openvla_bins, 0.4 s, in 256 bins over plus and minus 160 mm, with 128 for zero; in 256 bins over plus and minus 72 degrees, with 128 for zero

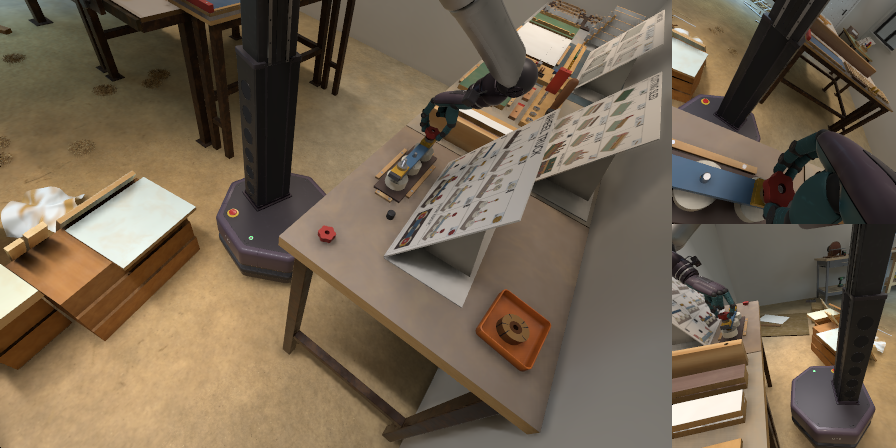R 262 -252 879, -17 61 78, -62 -68 40, 31, tips 17 22 124, 24 68 125, 6 68 125, -10 43 56, -22 42 51. Base. Camera 1412, 17 -60 -78

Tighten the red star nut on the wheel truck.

128 129 128 113 181 197 42 127 128 128 128 128 128 128 128 128 128 128 128 128 128 128 128 128 128
